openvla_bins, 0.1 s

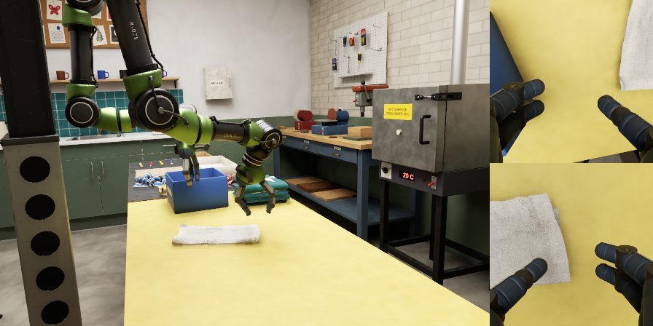R 42 144 1135, 22 95 22, 97 -19 -13, 47, tips 0 -33 145, 12 31 146, -12 31 146. L -189 62 1306, 14 97 20, -8 22 -97, 53, tips 0 35 145, 12 -34 147, -12 -35 147. Base. Camera 1227, -4 -98 -17

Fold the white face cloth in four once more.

126 135 128 126 125 134 96 128 128 128 128 128 128 128 128 128 128 128 128 128 128 128 106 128 128 128 128 128 128 128 128 128 128 128 128
